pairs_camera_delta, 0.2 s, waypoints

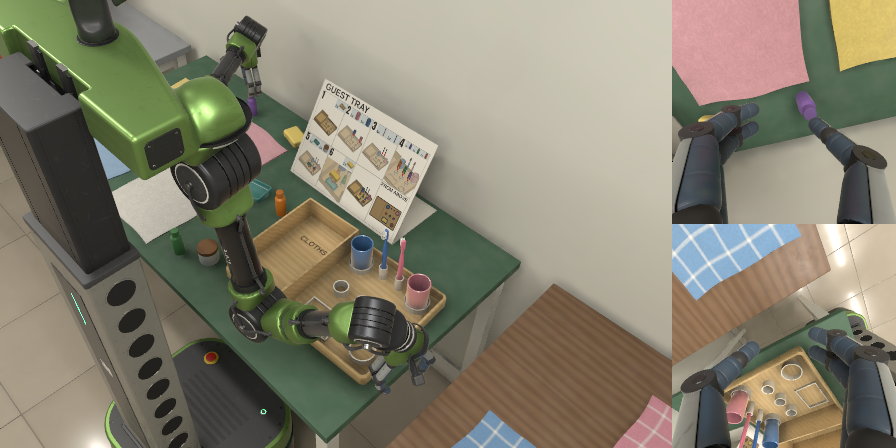R 128 305 1274, 0 69 72, -94 24 -23, 54, tips 0 -36 146, 12 35 146, -12 35 146. L -272 -436 2045, -1 70 72, -39 -66 64, 54, tips 0 36 146, 12 -35 147, -12 -35 147. Base. Camera 1312, 0 -69 -72

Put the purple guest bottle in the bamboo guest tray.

R: position x=+0 y=+0 z=+0 rotation rx=-0.2 ry=-0.1 rz=-0.2 grip=-1 thumb thumb_x=+0 thumb_y=+0 thumb_z=+0 index index_x=+0 index_y=+0 index_z=+0 middle middle_x=+0 middle_y=+0 middle_z=+0 | L: position x=-10 y=-13 z=+43 rotation rx=+0.5 ry=-2.2 rz=-2.5 grip=+1 thumb thumb_x=+0 thumb_y=+1 thumb_z=+0 index index_x=+0 index_y=-1 index_z=+0 middle middle_x=+0 middle_y=-1 middle_z=+0 | base forward=+0 left=+0 turn_left=+0.0
